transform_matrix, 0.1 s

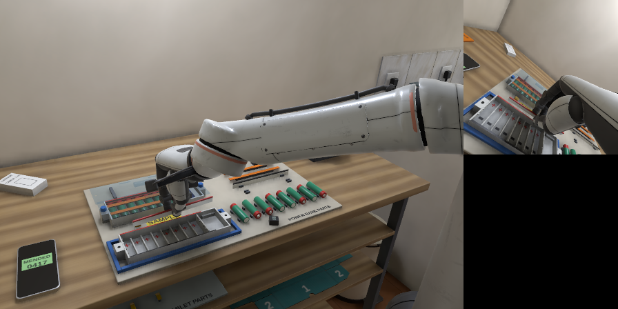R 464 326 893, 23 2 -97, 93 28 22, 0, tips 21 56 177, 33 75 178, 9 75 178, -14 61 80, -31 59 72. Base. Camera -213 385 1360, 86 -23 -45, -24 -97 4
matrix: -0.280 0.933 0.228 0.464 0.959 0.284 0.016 0.326 -0.050 0.223 -0.974 0.893; gripper: 0.000; thumb: 0.021 0.056 0.177; index: 0.033 0.075 0.178; middle: 0.009 0.075 0.178; ring: -0.014 0.061 0.080; little: -0.031 0.059 0.072
base: 0.000 0.000 0.000

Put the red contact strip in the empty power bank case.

matrix: -0.285 0.932 0.226 0.454 0.958 0.287 0.022 0.347 -0.044 0.223 -0.974 0.887; thumb: 0.022 0.066 0.174; index: 0.032 0.070 0.176; middle: 0.008 0.069 0.176; little: -0.030 0.059 0.073
